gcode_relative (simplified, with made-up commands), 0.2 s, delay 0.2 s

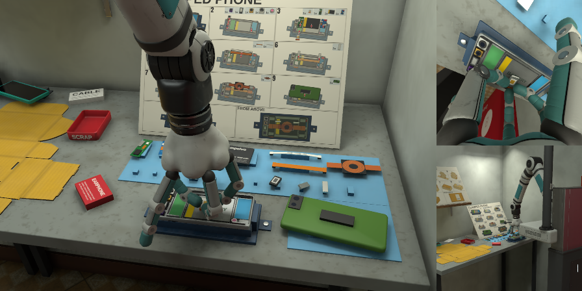R 494 -46 38, -3 -8 -100, -11 -99 9, 12, tips 0 -12 133, 104 -34 136, 9 12 133, -8 11 132, -103 -34 137. Base. Camera 81 -281 485, 74 37 -57, 42 -91 -4

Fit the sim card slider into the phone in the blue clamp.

G91 G1 X1.3 Y-0.9 Z-5.3 A0.0 B0.2 C0.1 S9.0
